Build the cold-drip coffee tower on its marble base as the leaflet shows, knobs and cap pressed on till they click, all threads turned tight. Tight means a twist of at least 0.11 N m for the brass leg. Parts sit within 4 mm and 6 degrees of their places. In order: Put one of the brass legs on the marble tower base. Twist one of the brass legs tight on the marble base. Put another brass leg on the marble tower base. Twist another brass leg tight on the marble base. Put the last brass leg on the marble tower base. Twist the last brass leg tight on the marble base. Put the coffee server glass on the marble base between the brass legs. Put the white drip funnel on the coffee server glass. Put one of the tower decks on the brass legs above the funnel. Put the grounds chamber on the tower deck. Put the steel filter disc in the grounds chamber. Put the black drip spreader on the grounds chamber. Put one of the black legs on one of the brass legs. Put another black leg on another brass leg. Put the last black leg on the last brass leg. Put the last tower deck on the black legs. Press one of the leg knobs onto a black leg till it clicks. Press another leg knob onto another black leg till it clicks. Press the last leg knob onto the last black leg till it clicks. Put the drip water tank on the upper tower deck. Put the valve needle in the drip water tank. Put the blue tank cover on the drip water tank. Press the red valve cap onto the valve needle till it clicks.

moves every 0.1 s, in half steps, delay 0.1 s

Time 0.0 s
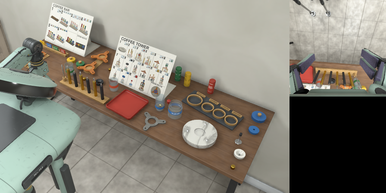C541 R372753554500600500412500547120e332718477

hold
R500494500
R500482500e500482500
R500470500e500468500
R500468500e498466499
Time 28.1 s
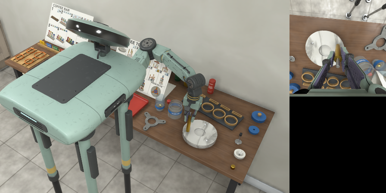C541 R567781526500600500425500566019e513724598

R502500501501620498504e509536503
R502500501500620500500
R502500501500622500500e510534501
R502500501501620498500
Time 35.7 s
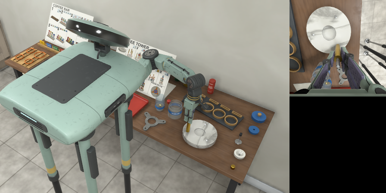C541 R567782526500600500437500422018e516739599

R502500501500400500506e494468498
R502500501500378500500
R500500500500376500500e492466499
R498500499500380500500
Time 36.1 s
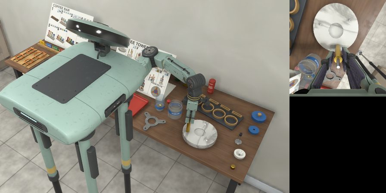C541 R567782526500600500490500400024e515734599

R498500499500382500500e490466499
R500500500498380499500
R500500500498380499500e489462496
R500500500500380500500
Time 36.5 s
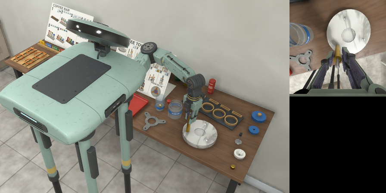C541 R567782526501600500579499439024e513725598

R500500500500382500500e490458492
R500500500498380499500
R500498500498378499500e493478496
R500500500499382502500e498492499
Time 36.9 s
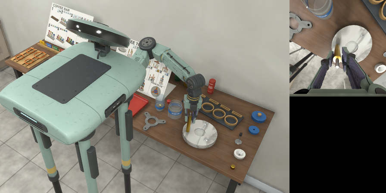C541 R567782526501600500597499522024e511718597

R500500500499378502500e498492499
R500500500500378500500e499504504
R500500500500382500500
R500500500498380499500e499504502
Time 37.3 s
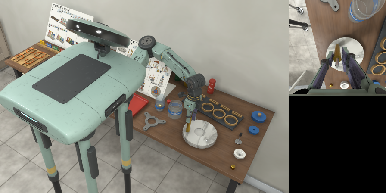C541 R567782526500600500553500585024e511717597

R500500500500382500500
R500500500500378500500e502506501
R500500500500378500500
R500500500498382499500e497500501
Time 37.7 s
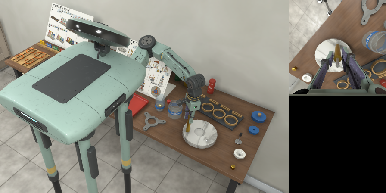C541 R567782526500600500467500594024e511717597

R500500500498382499500e499504502
R500500500500380500500
R500500500500396500485e504508501
R500500500500480500500
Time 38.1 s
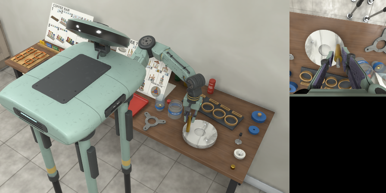C541 R567782526500600500406500533024e511716596

R500502500500570500500
R502502501500610500500
R502502501500620500500
R502502501500622500500e509536503
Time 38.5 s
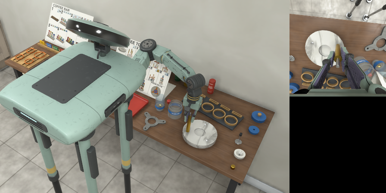C541 R567782526500600500417500556019e513724598

R502502501501622498500
R502502501501620498500
R502502501501624498500e508530501
R502502501500622500500
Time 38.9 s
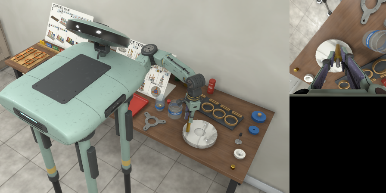C541 R567782526500600500503500600018e515733599

R502502501500620500500e504518501
R502502501501624498500e498494499
R502502501501624498500e497498501
R502502501501620498500e503510499
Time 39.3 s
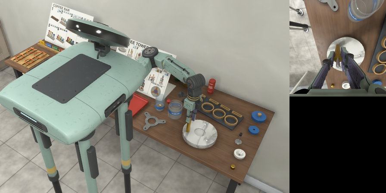C541 R567782526500600500573500568018e515735599

R502502501501622498500e498492499
R502502501501622498500e498492499
R502502501501622498500
R504502501501622498500e498494499
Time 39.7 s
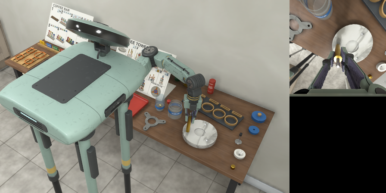C541 R567782526500600500597500476018e516736599

R502502501501622498500e496488501
R502502501501620498500
R504502501501620498500e500502500
R502502501500618500500e499486497
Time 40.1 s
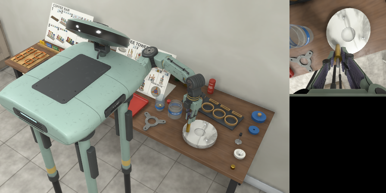C541 R567782526500600500541500409018e515736599

R502502501501616498500
R502502501501594498500e502514501
R502502501502564501500
R502500501502536501500
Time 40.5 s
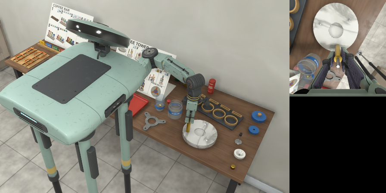C541 R567782526501600499474500404019e515737599

hold
hold
hold
R502500501500500500512
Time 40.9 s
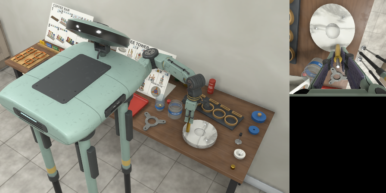C541 R567782526500600500459500409018e516737599

hold
hold
hold
R500494500
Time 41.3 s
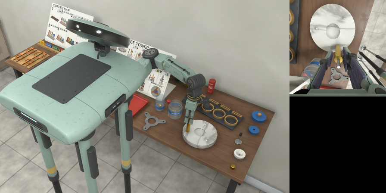C541 R567782526500600500459500409030e516737599

R500480500
R500458500e495456496
R500432500e487424494
R496420501e487434494
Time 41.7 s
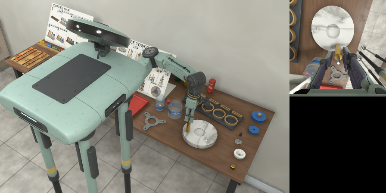C541 R567777526500600500459500409030e516733598

R492420504e489454494
R482432515500488500500e475466504
R465444530500470500500e453468514
R442456546500450500508e425470523
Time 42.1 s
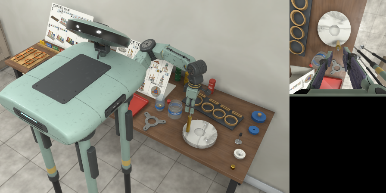C541 R565761527501600500462500408030e512722597

R422464562500430500500e391472531
R409474575499414502500e361474531
R399482582499402502500e341478522
R397492581499396502500e330484509
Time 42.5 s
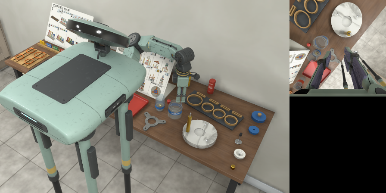C541 R547752542501600500519500402038e481715605

R399498580499392502500e328488491
R402500579499388502500e330490472
R405500576499388502500e338490454
R409502571499390502500e350490439
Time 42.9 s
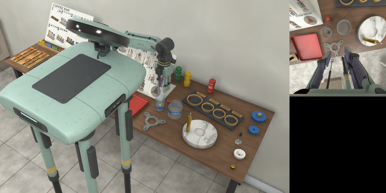C541 R528751557502600500578499438038e452713602

R408502568499388502500e358492425
R406500566499386502500e369490412
R410500561499390502500e386488405
R409500558499390502500e402486397
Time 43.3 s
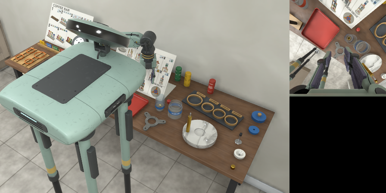C541 R506751573501600500596499526038e415711581

R407500557499390502500e414486393
R406500555499390502500e429482390
R404502552499388502500e442496402
R404500548499390502500e453512421
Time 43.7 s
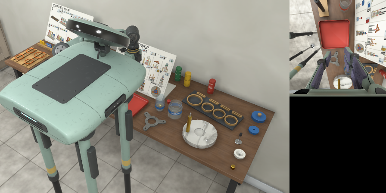C541 R486752585501600499546500589038e399710559

R399500548499388502500e460504417
R396500547501388503500e469500418
R397500543501392503500e474508432
R392502544499390502500e480510441
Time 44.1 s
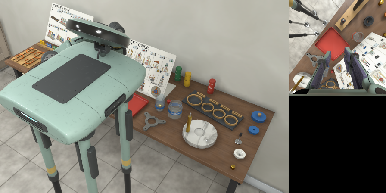C541 R467752594501600500475501597038e393711546

R386502544499388502500e484512448
R384502543501392503500e484520461
R381504547501394503500e480542483
R381512547499400502500e480558497
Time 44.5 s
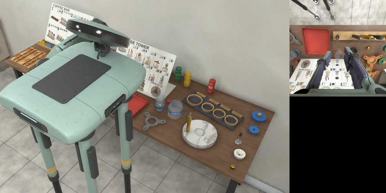C541 R443752603501600500411501546038e389714534

R386520544499410502500e484556503
R398526540499420502500e488548504
R415534533499436502500e492534499
R437542525501454503500e494532500
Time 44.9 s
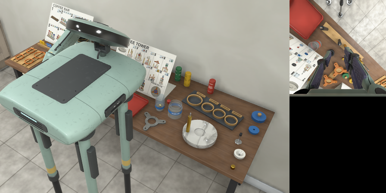C541 R418755612502600499402502479038e385725534

R458546518501470503500e493540502
R477542511501484503500e494538504
R489534507e496532505
R497524503e498524506
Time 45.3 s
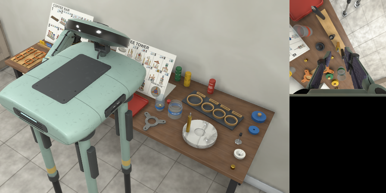C541 R407765616501600500411501454038e383735535

R502512501
R502506501
hold
hold
